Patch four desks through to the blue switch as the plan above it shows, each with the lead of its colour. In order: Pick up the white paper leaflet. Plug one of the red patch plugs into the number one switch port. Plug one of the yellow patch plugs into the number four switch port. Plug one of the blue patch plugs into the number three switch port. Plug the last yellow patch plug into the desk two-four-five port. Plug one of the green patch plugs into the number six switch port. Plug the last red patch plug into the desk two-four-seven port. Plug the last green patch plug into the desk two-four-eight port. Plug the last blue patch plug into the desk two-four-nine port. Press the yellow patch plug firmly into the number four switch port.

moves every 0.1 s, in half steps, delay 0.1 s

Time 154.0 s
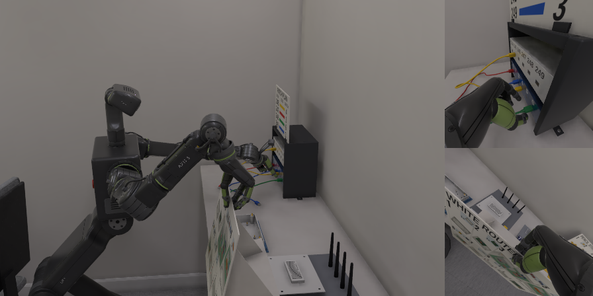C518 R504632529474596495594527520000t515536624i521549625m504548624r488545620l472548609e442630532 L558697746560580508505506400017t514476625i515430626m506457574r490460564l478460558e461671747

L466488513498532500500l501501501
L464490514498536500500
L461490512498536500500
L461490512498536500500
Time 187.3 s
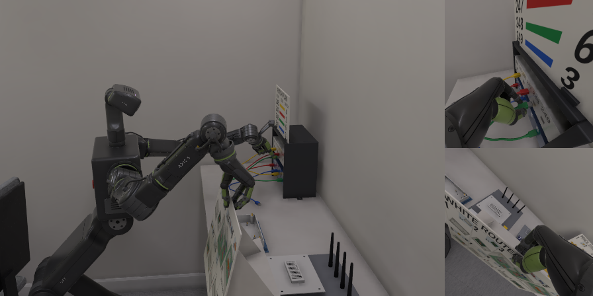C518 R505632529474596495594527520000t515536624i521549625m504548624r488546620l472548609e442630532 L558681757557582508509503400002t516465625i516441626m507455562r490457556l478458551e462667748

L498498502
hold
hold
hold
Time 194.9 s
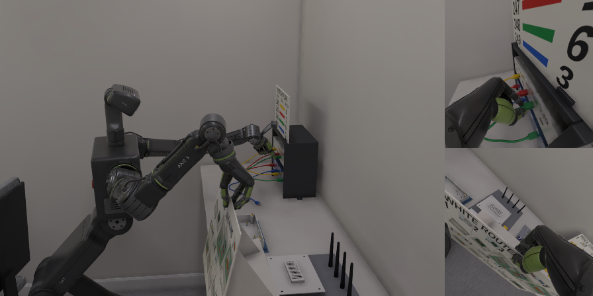C518 R504632529474596495594527520000t515536624i521549625m504548624r488546620l472548609e442630532 L559681758555583511510506401000t515464624i517446626m506456572r490460564l479461558e464666745

L520500497i501519492m500500497r500500497l501500498
L528500496t500484495i498518493m500500497l500500498
L526502498t502487496i501514495m500500497r500500497l500500498
L524504498t503493498i502510497m500500497l500499498
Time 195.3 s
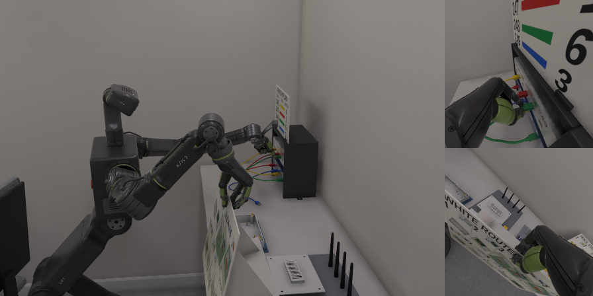C518 R503632528474596495594526520000t515536624i521549625m504548624r488546620l472548609e442630532 L559680758554583511511506401000t513464624i516447626m506456568r490460561l479460555e465664743

hold
Lt503492498m500500501r500498500l500499500
hold
hold
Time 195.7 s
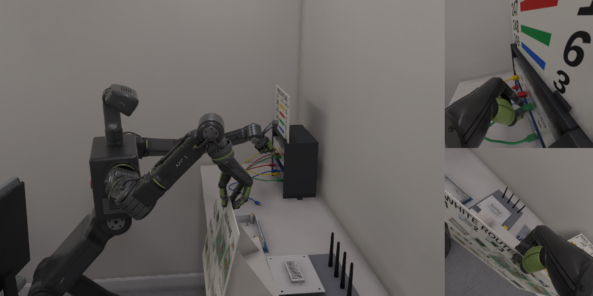C518 R504632529474596495594527520000t515536624i521549625m504548624r488546620l472548609e442630532 L561680758554583511510506401000t506465624i516445627m506456567r490459560l478459554e466664742

Lt509489498i502514495l500501501
Lt510488498i502516495m500500499
L512506498t510487497i503517494l501500500
Lt510486497i503518494m500500498r500500499l501499499
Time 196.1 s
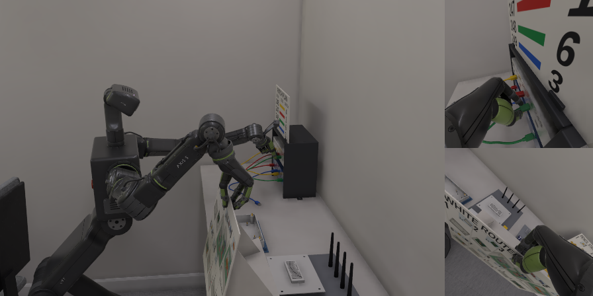C518 R504632528474596495594527520000t515536624i521549625m504548624r488546620l472548609e442630532 L562680758555583511510506401000t505464623i516444627m506456567r490458560l478460554e466664742

Lt510485496i503520493
Lt511484496i504521492m500499498r500499498l500499498
Lt511483495i504522492
Lt511482494i504523491m500499498r500499498
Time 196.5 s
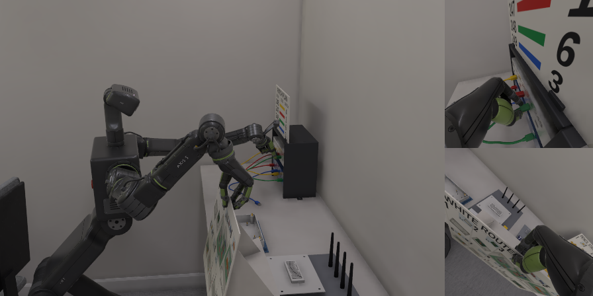C518 R504632528474596495594527520000t515536624i521549625m504548624r488546620l472548609e442630532 L562680758555583511510506401000t505464623i516445627m506455565r490458558l478459552e466664742

L510506499l500500499
L502504500t510487496i502515494m500501501r500501501l500501501
L496502499t509500500i499498499m500501505r499500503l500500503
Rt498528487 L496502499t508510501i498485500m500500506r500501505l500501504
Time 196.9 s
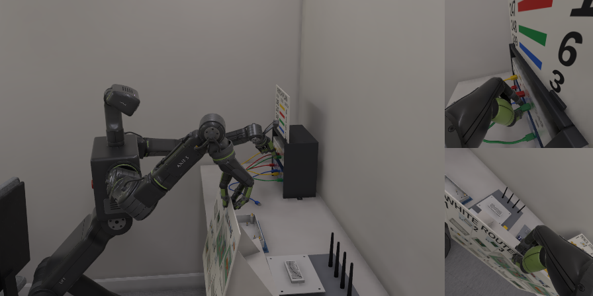C518 R504632529474596495594527520000t515536624i521549625m504548624r488546620l472548609e442630532 L561680758555583510510506401000t507464623i516443627m506456566r490458559l478459553e465665743

Lt508512501i499486498m500500504r500501503l501502506
Lt507512501i500488498m500500502r500500502l501502504
Lt502505500i500496499m500500502r500500502l501501503
L492492503t500501500m500500502
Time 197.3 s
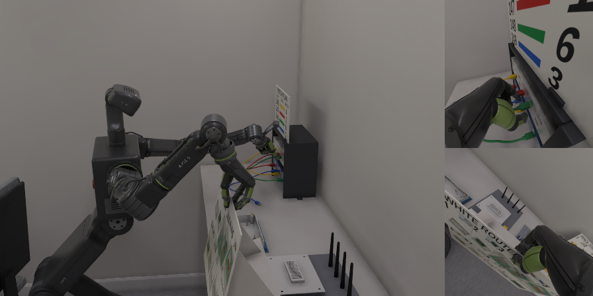C518 R505632528474596495594527520000t515536624i521549625m504548624r488546620l472548609e442630532 L561681757555583510510506401020t516477624i515429625m506456571r490458563l479461559e465665744

L488486502t499499500i500501501m500500502r500500502l500500501
L484476498m500500502r500500502
L479466497m500500502e496488513
L477462493500502500500r500501501e494484517
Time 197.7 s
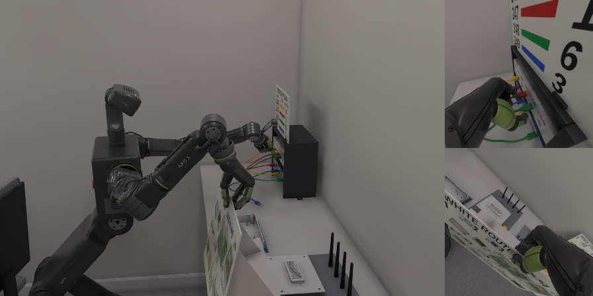C518 R505632529474596495594527520000t515536624i521549625m504548624r488546620l472548609e442630532 L559677757555583510510506401019t516476624i515430626m506456573r490459565l479461560e464665745

L476466487500506500500r500501501e496494513
L478478473498516500500e490508516
L481490456498524498500e488516516
L484500444498530498500e486524514
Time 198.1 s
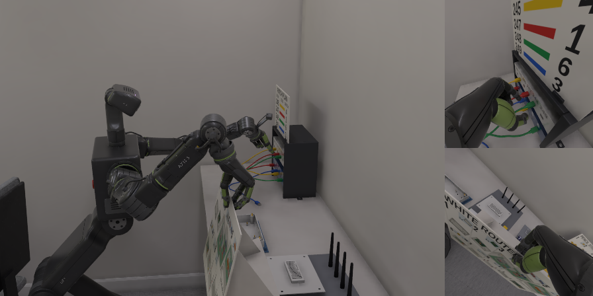C518 R504632529474596495594527520000t515536624i521549625m504548624r488546620l472548609e442630532 L555671752556583505501505400018t516476624i515430626m506456574r490460566l479461560e462664749

L485504438498534498500e488524512
L484508436498534498500e488522512
L485508438497534496500
L482518444497536496500
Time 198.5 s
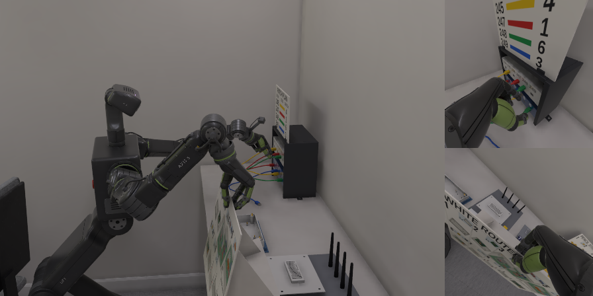C518 R504632529474596495594527520000t515536624i521549625m504548624r488546620l472548609e442630532 L552672738557582490477504403018t516476624i515430626m506456574r490460566l479461560e459669752

L477530455496536499500
L473542468496536499500
L470552476496536499500
L469558480496536499500
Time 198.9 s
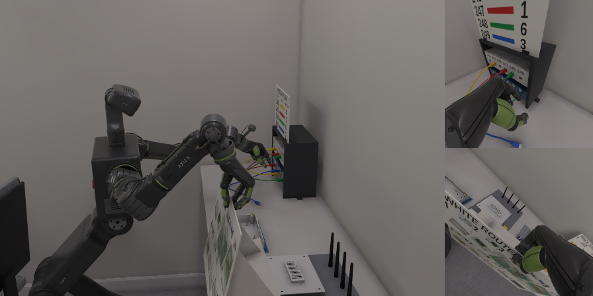C518 R504632529474596495594527520000t515536624i521549625m504548624r488546620l472548609e442630532 L547680727553580473452503412018t515476624i515430626m506456574r490460566l479461560e454677757

L469558480496536499500
L468558478498536498500e452528529
L470558478498534498500e454522529
L471560484496534501500
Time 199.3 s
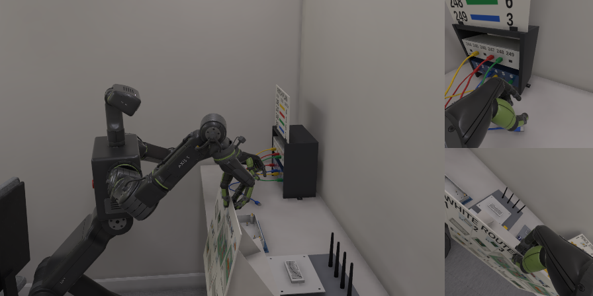C518 R504632529474596495594527520000t515536624i521549625m504548624r488546620l472548609e442630532 L541693722545579459430502428018t515476624i515430626m506456574r490460566l479461560e443685763

L474562490496534501500
L482560501496532499500
L488562514498528500500
L493550519500520500500
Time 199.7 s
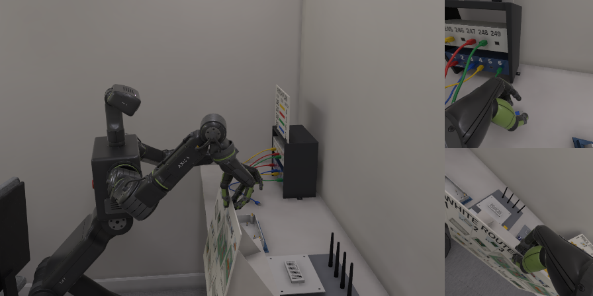C518 R504632529474596495594527520000t515536624i521549625m504548624r488546620l472548609e442630532 L536707720533578447415500448018t515476624i515430626m506456574r490460566l479461560e434689768

L496532515500512498500
L497514509
L499504504
hold
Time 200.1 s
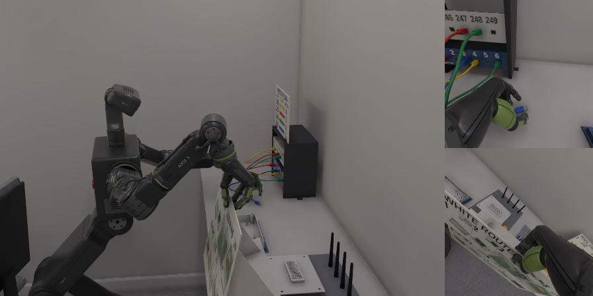C518 R505632529474596495594527520000t515536624i521549625m504548624r488546620l472548609e442630532 L535714722529578445411501454018t515476624i515430626m506456574r490460566l479461560e430690770

hold
L498504502
L501512506500500502500
L503522508
L505526509500498502500
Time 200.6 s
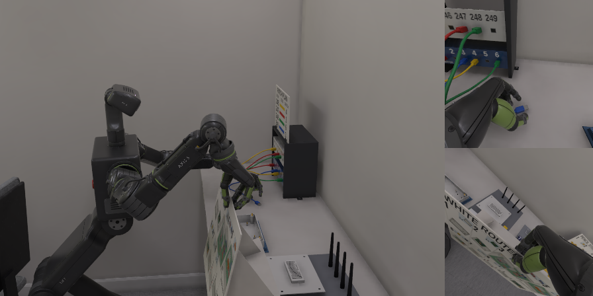C518 R504632529474596495594527520000t515536624i521549625m504548624r488546620l472548609e442630532 L536716723528579445411500454018t515476624i515430626m506456574r490460566l479461560e430691769

L503528508
L501522506
L499516504
L498510502
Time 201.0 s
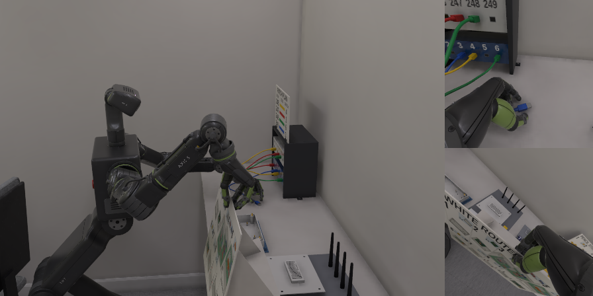C518 R505632529474596495594527520000t515536624i521549625m504548624r488546620l472548609e442630532 L537722724528579445411499454018t515476624i515430626m506456574r490460566l479461560e430693768

hold
hold
L498500502
L498500502500498500500i499501500
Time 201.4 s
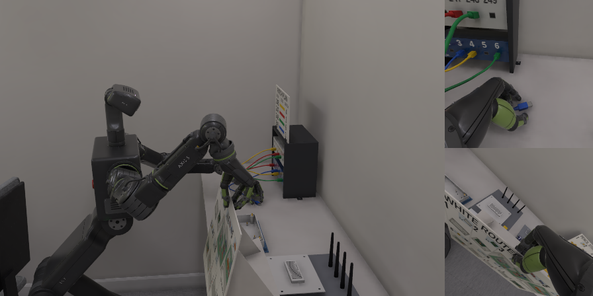C518 R504632529474596495594527520000t515536624i521549625m504548624r488546620l472548609e442630532 L537723724528579446411500454018t515476624i516430626m506456574r490460566l479461560e430693768

hold
L498502502500498498500t499499500
hold
hold
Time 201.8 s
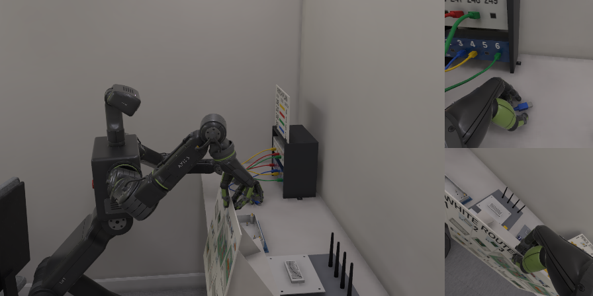C518 R504632528474596495594527520000t515536624i521549625m504548624r488546620l472548609e442630532 L537723724529579446412500453018t516476624i515431626m506456574r490460566l479461560e430693768

hold
Lt499495500i500506500
hold
Li500507500
Lt499496500i500507500
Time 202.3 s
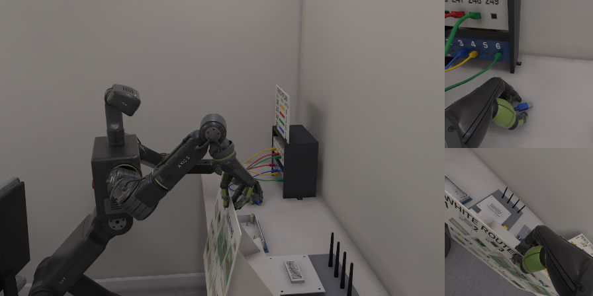C518 R504632529474596495594527520000t515536624i521549625m504548624r488546620l472548609e442630532 L537723724530579446412501452013t516473624i515434626m506456574r490460566l479461560e429694768

Lt499496500i500507500
Lt500496500i501508499
Lt499495500i501508499
Lt499499499i500503499
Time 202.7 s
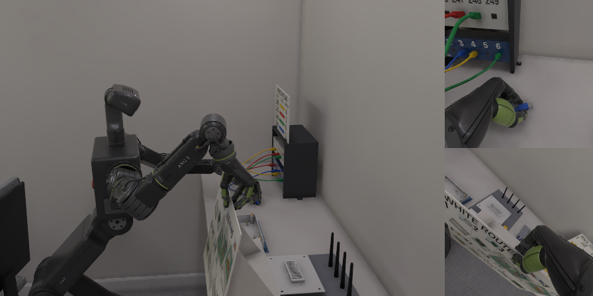C518 R504632529474596495594527520000t515536624i521549625m504548624r488546620l472548609e442630532 L537723724530579446412501452005t516469625i516442626m506456574r490460566l479461560e429694768

Lt500488496i502513495m500500499r500500499l500500499
Lt501477491i504524489m500500497r500500497l501500497
Lt502469487i506529485
Lm500500497r500500497l501499497
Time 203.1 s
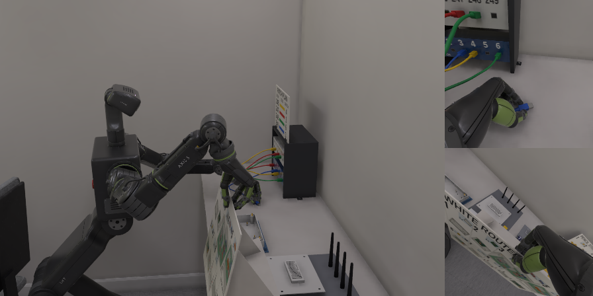C518 R504632529474596495594527520000t515536624i521549625m504548624r488546620l472548609e442630532 L537723724530579446412500452003t516468624i517445625m506456573r490460565l479461558e429694768

L498500502i504529485m500500497r500500497l501500497
Lm500500497l500500498
Li506529485m500500497r500500497l500500498
hold
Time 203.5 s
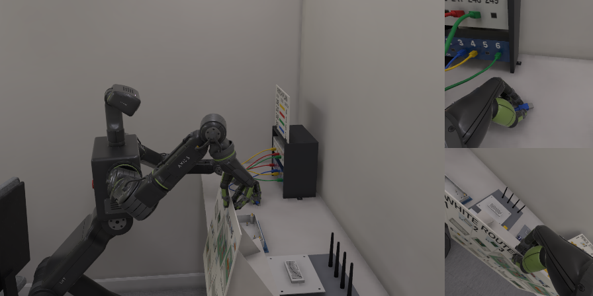C518 R504632529474596495594527520000t515536624i521549625m504548624r488546620l472548609e442630532 L537723724530579446412500452002t516467624i517445626m506456568r490460561l479461555e429694768

Lm500500497r500499497l500499498
hold
L498498502
L498494502t503471487m500499497r499499499l500499499
L498486502
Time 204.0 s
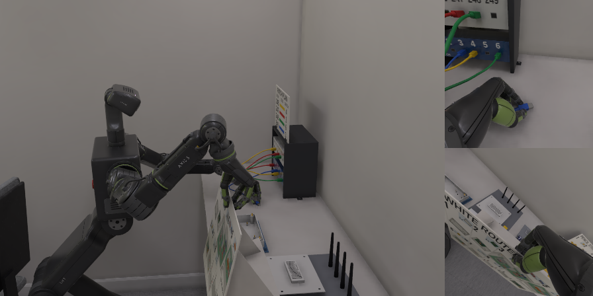C518 R504632529474596495594527520000t515536624i521549625m504548624r488546620l472548609e442630532 L537723724530579446412500452002t516467624i516445625m506456565r490459557l479460552e429694768

L498476502500500500500t502477492i504522490r500499499l500499499
L498476500t501486496i502515494r500499498l500499499
L498480500t501487496i502514495
L498488500r500499499
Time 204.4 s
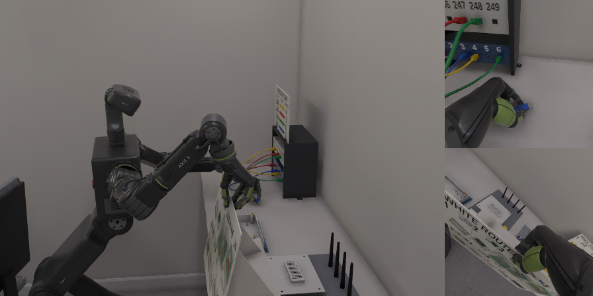C518 R504632529474596495594527520000t515536624i521549625m504548624r488546620l472548609e442630532 L537719724529579446412500452003t516468624i516445626m507455562r490458556l478458551e430692769

hold
hold
Rt499529487 L500490502500494500500
L502480500500488500500e508494499
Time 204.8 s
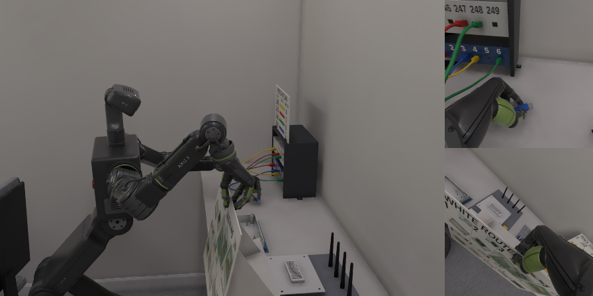C518 R504632529474596495594527520000t515536624i521549625m504548624r488546620l472548609e442630532 L537718724529579446412500452003t516468624i516444626m507455562r490457555l478458551e430692769

L503468493500480500500
L504456489500472500500
L506448485500466500500t502484495i503516493
L508442485500462500500
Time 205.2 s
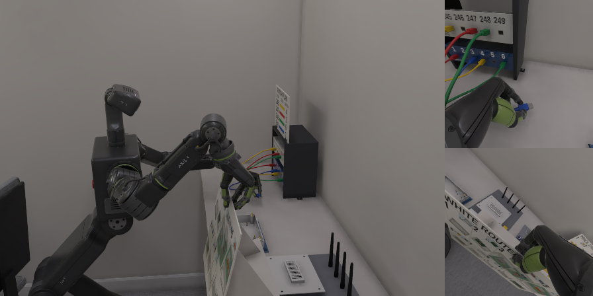C518 R504632529474596495594527520000t515536624i521549625m504548624r488546620l472548609e442630532 L539711723538579452422500437003t516468624i516444626m507455562r490457555l478458551e435692765

L509442495500462500500t502481494i503518492
L511446506500464500500t503478492i504521491
L515446518500464500500t503475491i505524489
L516448526500462500500t503477492i504522490
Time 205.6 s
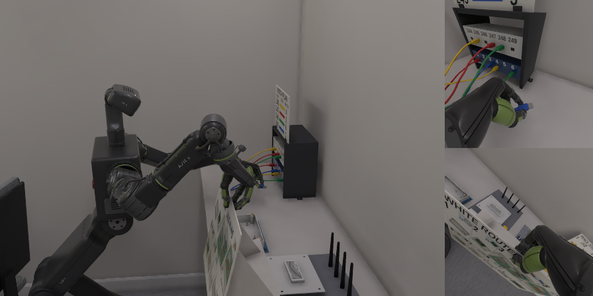C518 R505632528474596495594527520000t515536624i521549625m504548624r488546620l472548609e442630532 L542699723550579464443500418003t516467624i516444625m507455562r490457555l478458551e444690759

L516448528500462500500t502486496i503514495
L516448528500464500500t502485495i503515494e543464475
L515452532500464502500t502482494i502519492
L514458536500464500500t502487496i501515494
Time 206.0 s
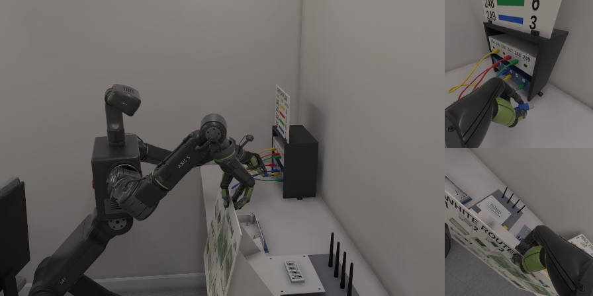C518 R505632529474596495594527520000t515536624i521549625m504548624r488546620l472548609e442630532 L546688729558579480468499405003t516467624i518444626m507455562r490457555l478458551e453683753

L514470542500464500500t502485495i502516493
L514478551500464500500t503486496i503514495
L514484553500464500500
L516486552500466500500
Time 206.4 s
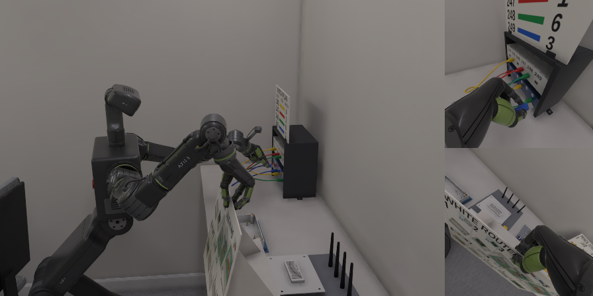C518 R505632529474596495594527520000t515536624i521549625m504548624r488546620l472548609e442630532 L550682740561579496495499400003t516467624i517444626m507455562r490457555l478458551e459677749

L522488541500474500500t502485495i502516493
L526492528500484498500t501487496i501515494
L522496515500492498500t502484494i502518492
L517496508500496500500t502486496i502514495
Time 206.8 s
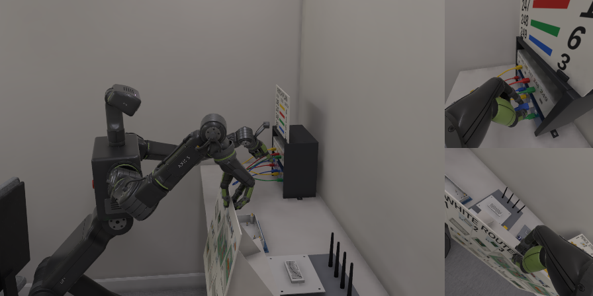C518 R505632529474596495594527520000t515536624i521549625m504548624r488546620l472548609e442630532 L554681747561579506511499401003t516467624i517444626m507455562r490457555l478458551e462673745

hold
hold
Lt502487496i501515494
hold
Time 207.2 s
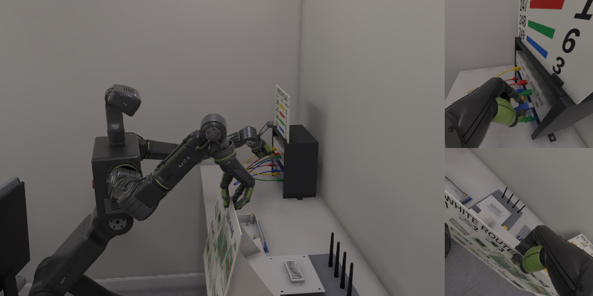C518 R505632529474596495594527520000t515536624i521549625m504548624r488546620l472548609e442630532 L557680748561579507513499401003t517467624i518443626m507455562r490457555l478458551e464672743

hold
hold
hold
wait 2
L502498502501498504500
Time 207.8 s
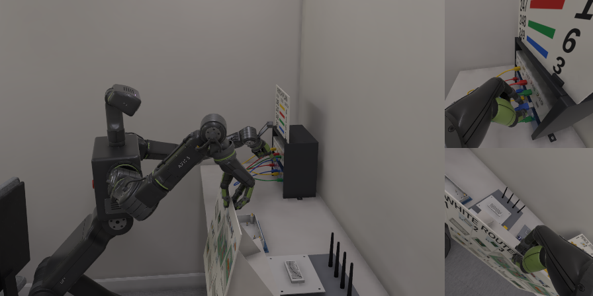C518 R505632529474596495594527520000t515536624i521549625m504548624r488546620l472548609e442630532 L557680748561579507513499401003t517467624i517444626m507455562r490457555l478458551e463672743

L508500501500496510500
L510500500500494514500
L508500501500496510500
L507498503
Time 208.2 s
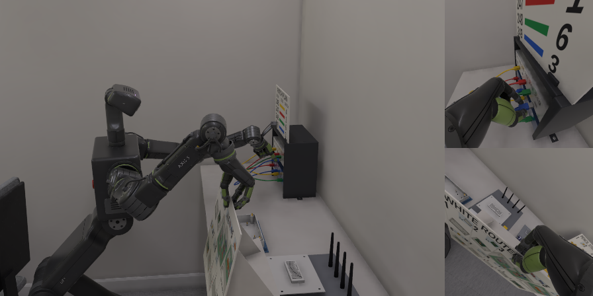C518 R505632529474596495594527520000t515536624i521549625m504548624r488546620l472548609e442630532 L559681748554584509516500401003t517467624i517444626m507455562r490457555l478458551e467667738

L505498503
L505498503
L504498501
L504498499t503486495
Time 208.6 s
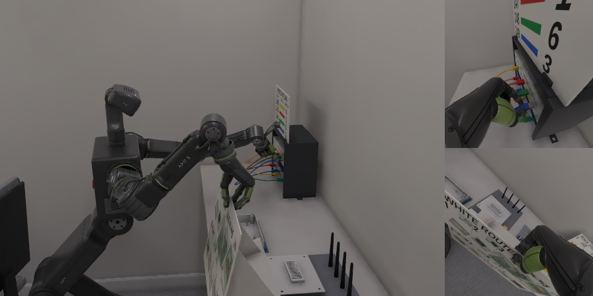C518 R504632529474596495594527520000t515536624i521549625m504548624r488546620l472548609e442630532 L560681748554584508516500401003t516467624i517444626m507455562r490457555l478458551e468665736

L504498499
L506498499t504482494i502518493
L508498501t504479493i502521491
L508498501t504477491i503524489
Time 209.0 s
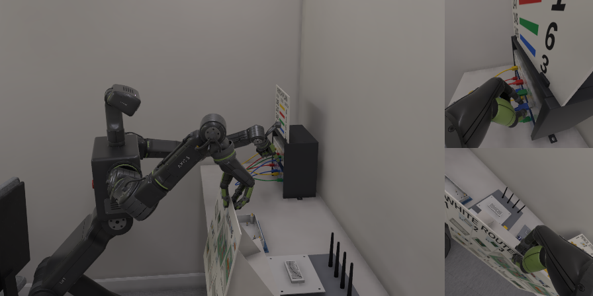C518 R504632529474596495594527520000t515536624i521549625m504548624r488546620l472548609e442630532 L561681748554584509516500401003t516467624i517444626m507455562r490457555l478458551e468665735

L506498499t505475490i503528486
L508498497t506472488i503531483
L508500497t507472487
L510500499i506530484
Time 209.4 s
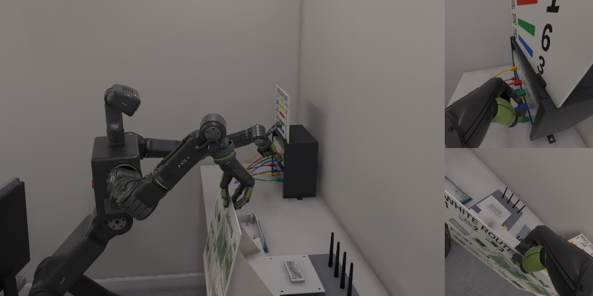C518 R504632529474596495594527520000t515536624i521549625m504548624r488546620l472548609e442630532 L562681748553584509516500401002t515466624i516444626m507455562r490457555l478458551e469663734

L498500502500500500500i506530485
hold
hold
hold
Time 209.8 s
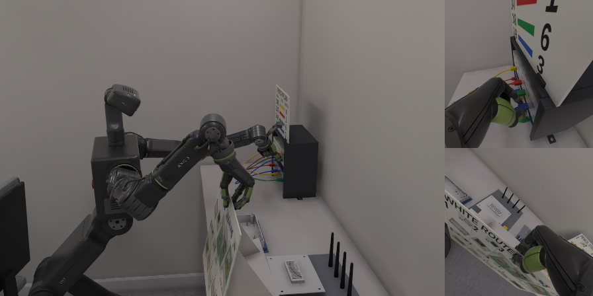C518 R504632529474596495594527520000t515536624i521549625m504548624r488546620l472548609e442630532 L562681748553584509516500401002t517466624i516444626m507455562r490457555l478458551e469664734

hold
hold
L504500497t506468484i507534480
L507500493500500498500t507464482i509538477
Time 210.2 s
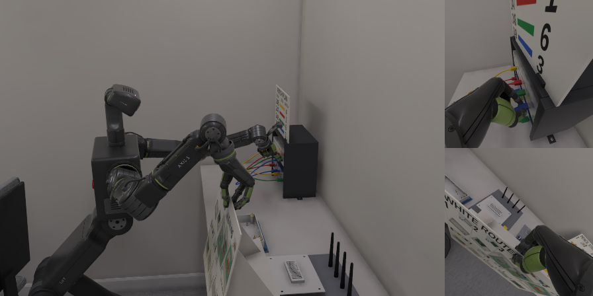C518 R504632529474596495594527520000t515536624i521549625m504548624r488546620l472548609e442630532 L562681748553584509516500401002t516466623i516444626m507455562r490457555l478458551e469663733

L515500492t507464481i509539476
L521498493
L527498492
L529502492
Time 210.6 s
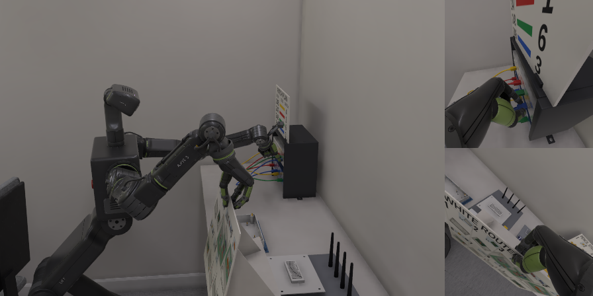C518 R504632529474596495594527520000t515536624i521549625m504548624r488546620l472548609e442630532 L563681747553584510517501402001t515464623i516443626m507455562r490457555l478458551e470661731

L521500489
Lt507467483i509543474
L505500495
L496500499
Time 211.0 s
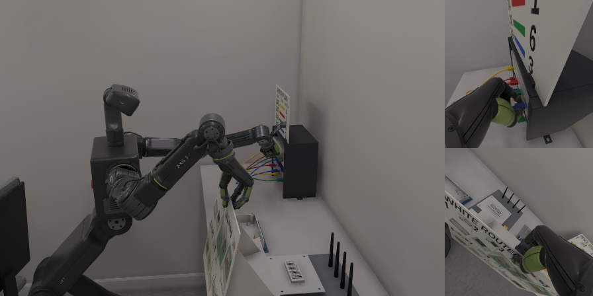C518 R504632529474596495594527520000t515536624i521549625m504548624r488546620l472548609e442630532 L565681747553584510518501402000t512461621i515439627m507455562r490457555l478458551e471659727

L490502501
L486500502
Rt499530486r501497499 L488500502
hold
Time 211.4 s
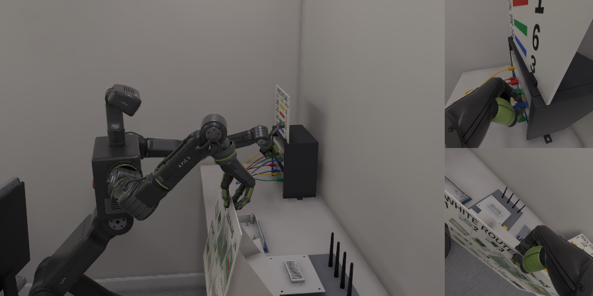C518 R505632528473596495594527520000t515536624i521549625m504548624r488546620l472548609e442630532 L565681747554584509516501401000t513461622i516439627m507455562r490457555l478458551e470663732

hold
hold
L494498503t502483493i503524490
L496498503t499500500i499500500
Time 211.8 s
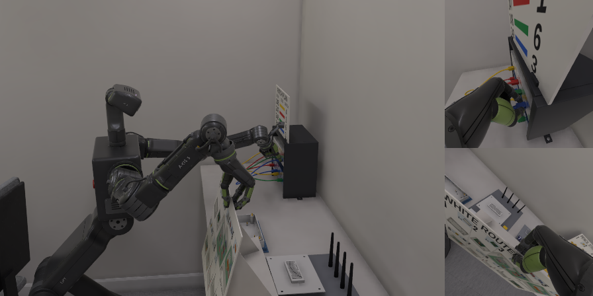C518 R505632528474596495594527520000t515536624i521549625m504548624r489546621l472548609e442630532 L565681747554584509516500401000t514461622i516439627m507455562r490457555l478458551e469663732

L496496503t500502500i498497500
Lt499503500i495495500
Lt500510500i498490499m500501503r500501502l500501501
Lt501514501i498491498m500501506r500502506l501503503
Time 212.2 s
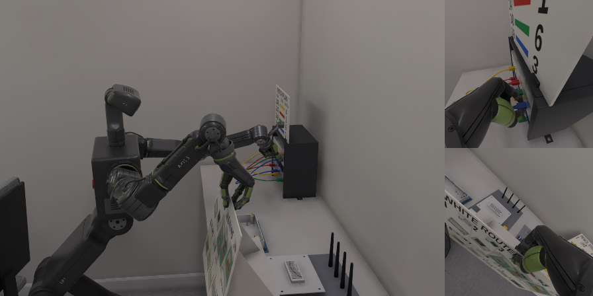C518 R504632529474596495594527520000t515536624i521549625m504548624r489546620l472548609e442630532 L564681747554584509516500401005t514465623i516436627m507455562r490457556l478458551e469662732

L494492501t501509502i499496499r500501504l500501504
L490484500m500500506r500503504l500501503
L484474500i500502500m500500506r500501505l500499504
L478466499l501501504
